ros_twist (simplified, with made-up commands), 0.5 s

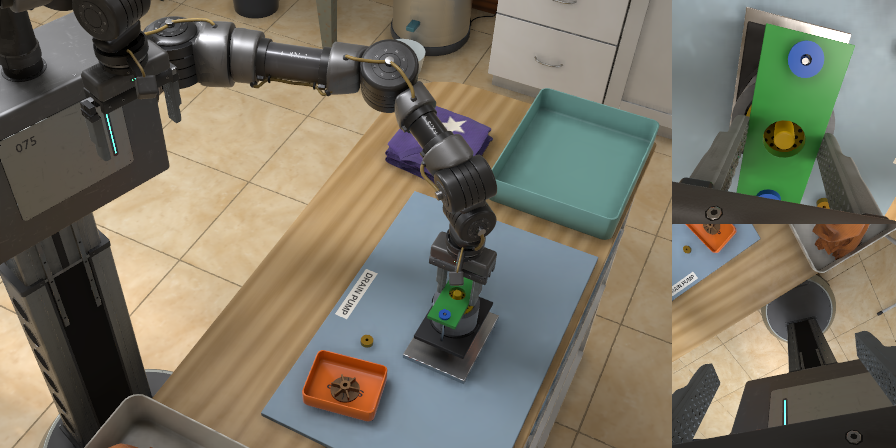R 314 38 1473, 0 0 -100, 0 -100 0, 110. L 591 472 998, 0 0 -100, -95 -31 0, 55. Base. Camera 1213 -418 2281, -51 47 -72, 69 73 -1

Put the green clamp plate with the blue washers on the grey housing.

right_twist: {linear: {x: 0.000, y: 0.000, z: 0.000}, angular: {x: 0.00, y: 0.00, z: 0.00}}
right_gripper: {position: 0.110}
left_twist: {linear: {x: -0.001, y: 0.001, z: -0.021}, angular: {x: 0.00, y: 0.00, z: 0.00}}
left_gripper: {position: 0.045}
cmd_vel: {linear: {x: 0.000, y: 0.000}, angular: {z: 0.000}}
